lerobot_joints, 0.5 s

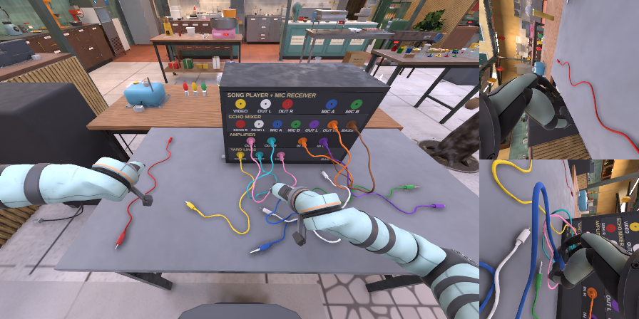R joints 40 47 -41 137 48 -102 45, 457 -140 70, 42 -32 -85, 67 74 6, 2, tips 14 28 90, 19 48 91, 5 37 54. L joints 86 85 -87 134 68 -102 99, 475 331 117, 6 52 -85, -100 4 -5, 13, tips 14 -21 91, 14 -58 92, 6 -37 62. Torso joints 198. Base. Head 0 35. Camera 176 0 520, 70 0 -71, 0 -100 0
{"right_j1.pos": 39.5, "right_j2.pos": 46.6, "right_j3.pos": -40.9, "right_j4.pos": 136.6, "right_j5.pos": 48.1, "right_j6.pos": -102.2, "right_j7.pos": 44.6, "right_grip.pos": 2, "right_thumb_x.pos": 14.5, "right_thumb_y.pos": 28.1, "right_thumb_z.pos": 89.8, "right_index_x.pos": 18.7, "right_index_y.pos": 47.7, "right_index_z.pos": 91.3, "right_middle_x.pos": 5.3, "right_middle_y.pos": 37.4, "right_middle_z.pos": 53.6, "left_j1.pos": 86.2, "left_j2.pos": 84.7, "left_j3.pos": -87.3, "left_j4.pos": 134.0, "left_j5.pos": 67.9, "left_j6.pos": -101.8, "left_j7.pos": 98.9, "left_grip.pos": 17, "left_thumb_x.pos": 14.0, "left_thumb_y.pos": -21.2, "left_thumb_z.pos": 90.8, "left_index_x.pos": 14.4, "left_index_y.pos": -57.7, "left_index_z.pos": 91.8, "left_middle_x.pos": 5.6, "left_middle_y.pos": -36.8, "left_middle_z.pos": 62.4, "t1.pos": 198.2, "forward.pos": 0.0, "left.pos": 0.0, "turn_left.pos": 0.0, "pan.pos": 0.0, "tilt.pos": 34.9}

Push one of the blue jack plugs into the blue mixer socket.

{"right_j1.pos": 52.2, "right_j2.pos": 54.1, "right_j3.pos": -27.7, "right_j4.pos": 138.6, "right_j5.pos": 78.3, "right_j6.pos": -102.3, "right_j7.pos": 34.4, "right_grip.pos": 0, "right_thumb_x.pos": 17.4, "right_thumb_y.pos": 46.3, "right_thumb_z.pos": 79.6, "right_index_x.pos": 19.2, "right_index_y.pos": 31.1, "right_index_z.pos": 79.7, "right_middle_x.pos": 5.4, "right_middle_y.pos": 37.4, "right_middle_z.pos": 53.4, "left_j1.pos": 86.2, "left_j2.pos": 84.7, "left_j3.pos": -87.3, "left_j4.pos": 133.9, "left_j5.pos": 68.0, "left_j6.pos": -101.8, "left_j7.pos": 98.9, "left_grip.pos": 17, "left_thumb_x.pos": 14.2, "left_thumb_y.pos": -21.6, "left_thumb_z.pos": 90.0, "left_index_x.pos": 14.4, "left_index_y.pos": -57.8, "left_index_z.pos": 91.9, "left_middle_x.pos": 5.6, "left_middle_y.pos": -36.9, "left_middle_z.pos": 62.5, "t1.pos": 198.2, "forward.pos": -0.1, "left.pos": 0.0, "turn_left.pos": 0.0, "pan.pos": -0.1, "tilt.pos": 34.9}
